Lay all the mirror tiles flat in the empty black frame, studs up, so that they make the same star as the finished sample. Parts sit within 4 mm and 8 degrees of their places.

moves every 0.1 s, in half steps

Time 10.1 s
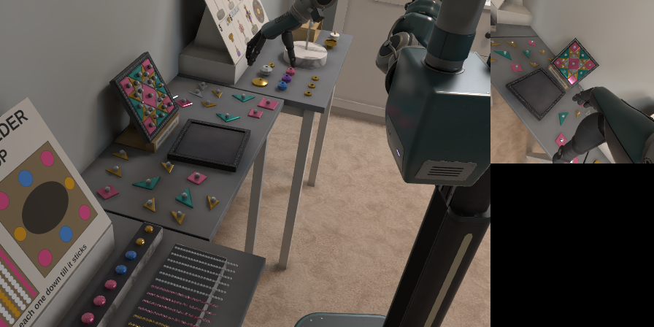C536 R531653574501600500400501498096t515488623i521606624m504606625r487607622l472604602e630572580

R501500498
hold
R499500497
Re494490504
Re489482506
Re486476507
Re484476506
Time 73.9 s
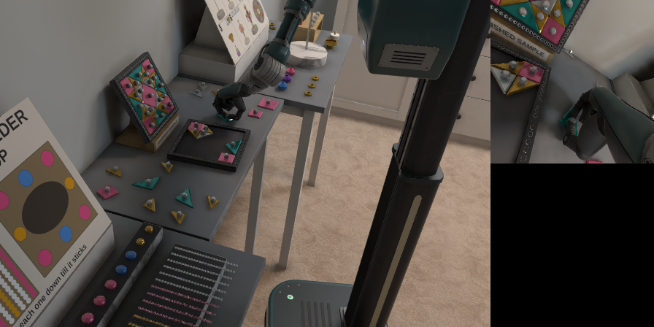C536 R504710589496600502414495551001t518534606i519557608m507543572r490540564l479539558e560606627

Rt500503499i500496499m500500497r500500497
Rt500503499m500500497r500500497l501500497
R501494498i501495498m500500497r500500497
R501470498m500500497r500500497l500501498
R502444496
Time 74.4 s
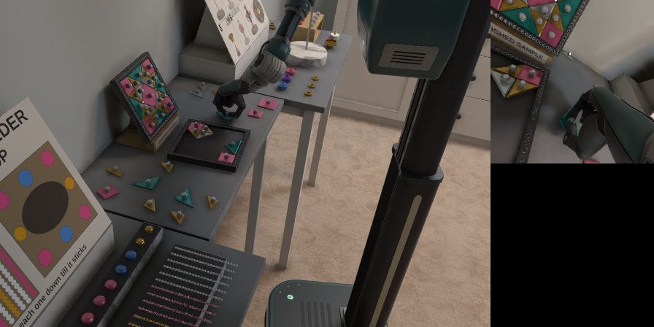C536 R503706589496600502414495551001t518534606i519557608m507543568r491540559l479540554e561604627

R498442479500502500500m500500497r499501498l500501498
R491454457500504500500
R481474428500506500500e456522481
R476488411500508500500m500501499r500502499l500501499e435538465
R476500411500508500500
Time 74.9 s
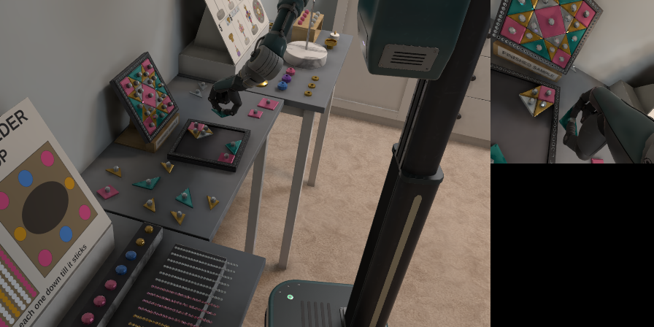C536 R499697574496600502417495555001t518534606i519557608m507544565r490542558l478541552e554606625

R481506428502508501500
R491512457
R497512481500502500500
R502510496
hold
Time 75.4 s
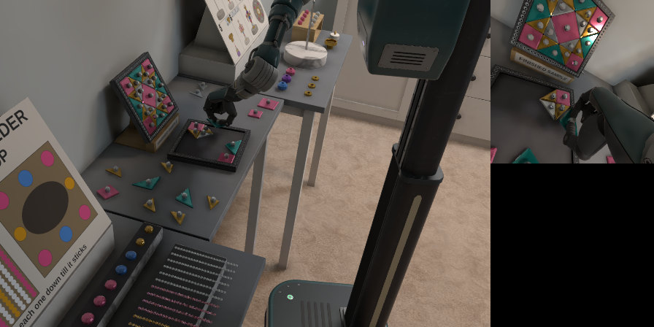C536 R497700566496600503418495557002t518534606i519557608m507544564r490542557l478541552e547613618

hold
hold
R501512498500498500500
R500524500
R500526500
R501518498
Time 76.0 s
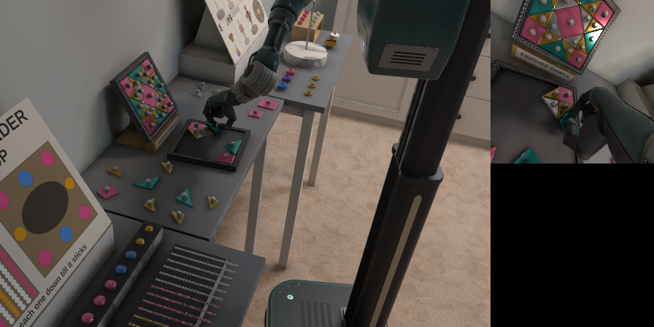C536 R497704567496600503418495557002t518534606i519557608m507544564r490542557l478541552e547615617

R500510500
R498506504
R498504504
R500504500
hold
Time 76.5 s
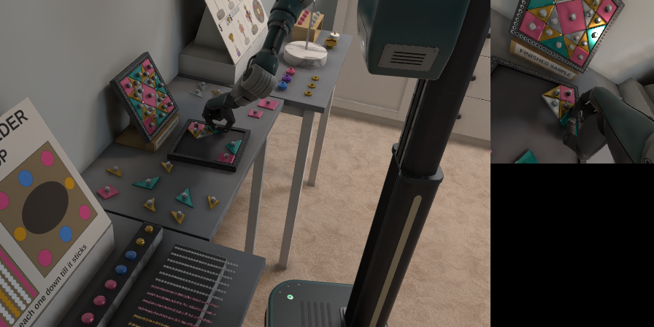C536 R496706567496600502418495557002t518534606i519556608m507544564r490542557l478541552e547616617

hold
hold
R501498498t500501499i500498498
R501496498t500499500i500499500
Ri500501500
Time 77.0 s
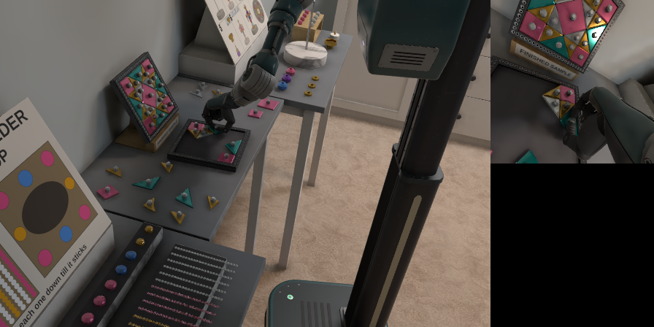C536 R496706567496600503418495557002t518533606i519557608m507544564r490542557l478541552e547616617

Rt500498500i500502500
R503496499t500498500i500502500
R503492499t500497501i500503500
R501478498t500493501i499509499m500499504r500498502l500499502
R499464493t500496500i499508499m500500506r500499504
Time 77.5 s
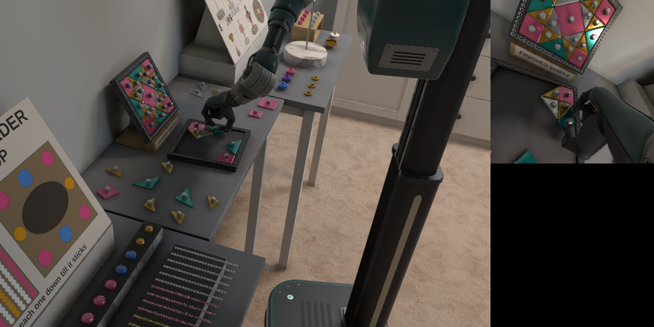C536 R496704567496600502418495557009t518529607i519562608m507544565r490542558l478541553e547615618

R489460475500502500500m500499507l501498503e482488496
R475466454500504500500i499501500m500500505r500500502l501498503
R452474420500508500500m500500504r500500502l500500502
R439482396503512499500t499500499r500500502l500500502
R431488384503514499500r500500502e417540402
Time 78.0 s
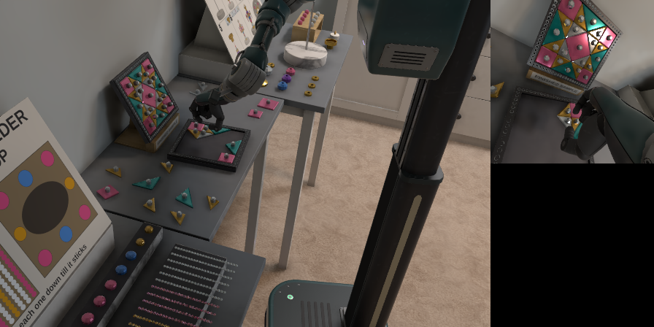C536 R487696552496600503421495561014t518526607i517567608m507543574r490541562l478540557e536619608

R429492383500514500500r500500502l500500502e421534393
R429496383500512500500r500500502e430530386
R431502384500512500500r500500502l500500502e440526379
R431504384499514502500l501500501e447520372
R432508387499514502500r500499501e458514368
